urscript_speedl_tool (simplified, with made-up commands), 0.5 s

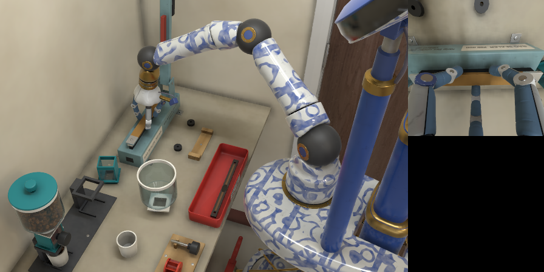R -202 1143 1231, -13 99 4, -78 -8 -62, 46, tips 0 -35 147, 31 17 147, -20 11 152. Base. Camera 2022, -1 71 71, 100 1 0

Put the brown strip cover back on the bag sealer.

speedl(in_tool([0.000, 0.000, 0.001, 0.00, 0.00, 0.00]), a=5)
rq_move(163)
set_thumb([0.000, -0.008, 0.000])
set_index([0.010, 0.002, 0.000])
set_middle([-0.016, 0.010, 0.002])
set_base([0.000, 0.000, 0.000])
